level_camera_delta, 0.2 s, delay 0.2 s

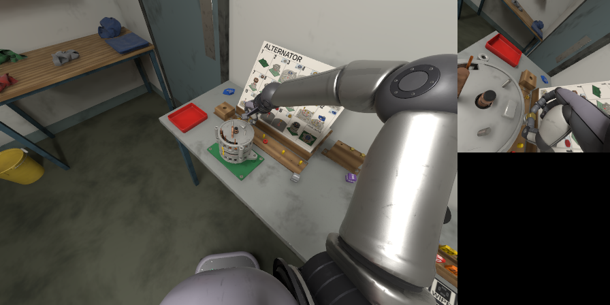R 82 458 481, 0 100 -1, -33 1 95, 3, tips 13 27 90, 15 49 92, 6 37 54, -8 34 49. Base. Head -6 54. Camera 613, 0 81 58, 100 0 0

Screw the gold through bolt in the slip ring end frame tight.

R501500501500421500507t500496500i501505500m500500501r500500501 B500500500 E500500
